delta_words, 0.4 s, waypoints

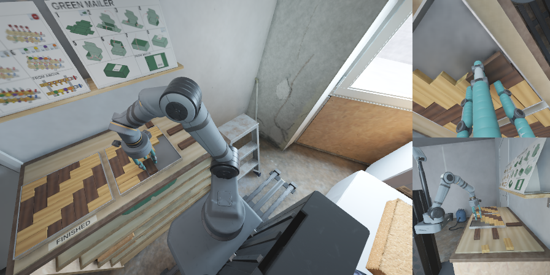R -295 601 367, -10 99 13, 61 16 -78, 52. Base. Camera 659, 0 75 66, 100 0 0

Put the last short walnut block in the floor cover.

R left 2 down 7 near 3 tipaway 2 tipleft 2 close 10 B500500500
